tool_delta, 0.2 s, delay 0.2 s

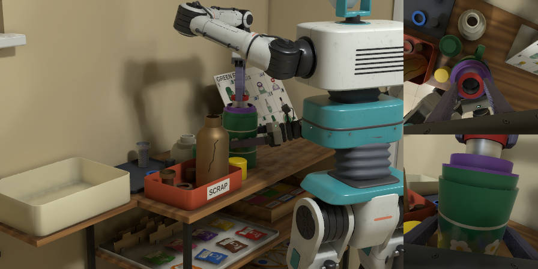R 114 632 2169, -98 18 6, 6 0 100, 123. L 133 475 2168, 0 100 1, 17 -1 99, 59. Base. Camera 725, 0 27 96, 100 0 0

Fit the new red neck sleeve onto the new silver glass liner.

R500500500500500500490 L500500501500500500536 B500500500
